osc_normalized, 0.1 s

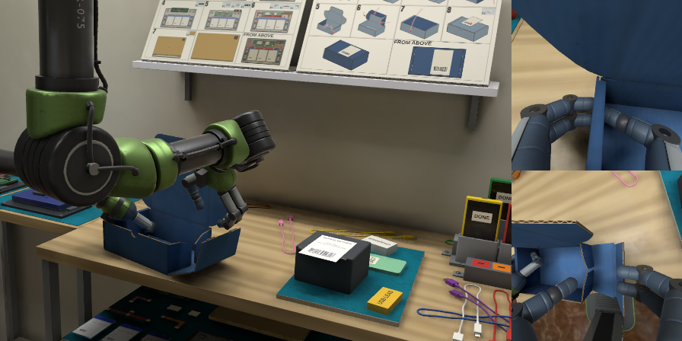R 458 -136 944, 29 25 -92, 0 -96 -26, 48, tips 0 -33 130, 12 33 131, -12 32 131. L 517 113 838, 72 -1 -69, -3 -100 -2, 4, tips 0 11 127, 12 -10 129, -12 -10 130. Base. Camera -387 -789 1308, 81 53 -24, 56 -83 5

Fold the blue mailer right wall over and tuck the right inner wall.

[-0.009, -0.106, -0.069, 0.096, 0.003, 0.019, 0.23, 0.000, 0.000, 0.000, 0.000, 0.000, 0.000, 0.000, 0.000, 0.000, 0.000, 0.000, 0.000, 0.000, 0.000, 0.000, 1.00, 0.000, 0.000, 0.000, 0.000, 0.000, 0.000, 0.000, 0.000, 0.000, 0.000, 0.000, 0.000]
